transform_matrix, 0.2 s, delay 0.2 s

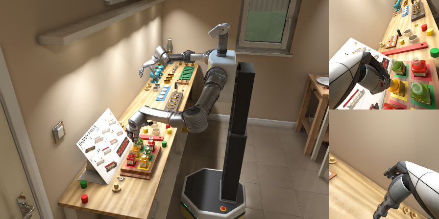R 626 -251 1149, 0 0 -100, 100 0 0, 104, tips 9 -10 133, 25 112 135, 7 113 135, -11 113 131. L 526 439 998, 0 -1 -100, -61 79 -1, 4, tips 16 -38 134, 26 -58 135, 7 -58 135, -11 -46 60. Base. Camera 76 1668 1915, 18 -86 -48, -98 -21 0
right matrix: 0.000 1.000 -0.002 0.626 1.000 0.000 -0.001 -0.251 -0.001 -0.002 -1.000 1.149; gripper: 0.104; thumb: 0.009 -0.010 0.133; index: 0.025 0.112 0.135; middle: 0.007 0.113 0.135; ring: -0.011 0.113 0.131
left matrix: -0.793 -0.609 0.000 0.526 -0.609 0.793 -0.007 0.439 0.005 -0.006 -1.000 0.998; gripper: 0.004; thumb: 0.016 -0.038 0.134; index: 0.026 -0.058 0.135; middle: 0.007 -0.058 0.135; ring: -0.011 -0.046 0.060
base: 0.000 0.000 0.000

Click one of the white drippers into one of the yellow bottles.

right matrix: 0.000 1.000 -0.002 0.625 1.000 0.000 0.000 -0.252 0.000 -0.002 -1.000 1.149
left matrix: -0.793 -0.609 0.001 0.525 -0.609 0.793 -0.005 0.439 0.002 -0.004 -1.000 0.983; gripper: 0.000; thumb: 0.015 -0.048 0.131; index: 0.024 -0.052 0.133; middle: 0.007 -0.054 0.133
